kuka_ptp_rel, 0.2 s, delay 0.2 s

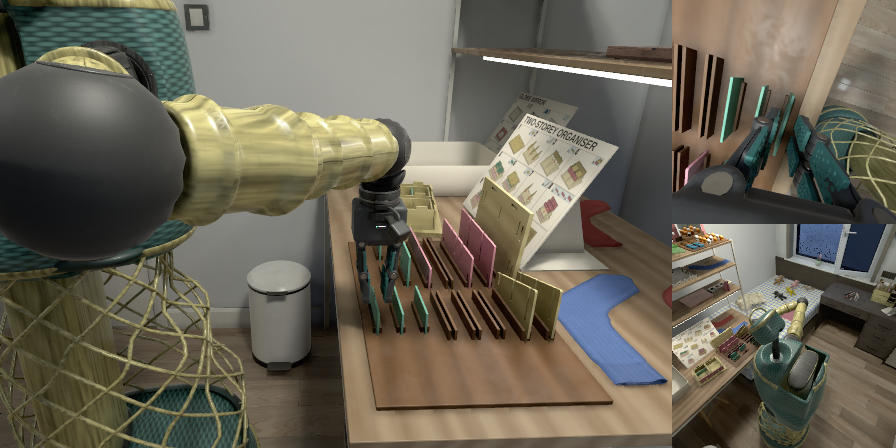R joints 104 79 65 136 84 81 -26, 491 -352 74, 0 0 -100, -99 13 0, 22. Torso joints 604. Base. Camera 299 -1027 460, 17 91 -37, 98 -18 1

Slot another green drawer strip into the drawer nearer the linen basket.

PTP_REL {A1 -1.01, A2 -0.32, A3 -1.03, A4 -0.27, A5 -1.51, A6 -1.36, A7 0.28}
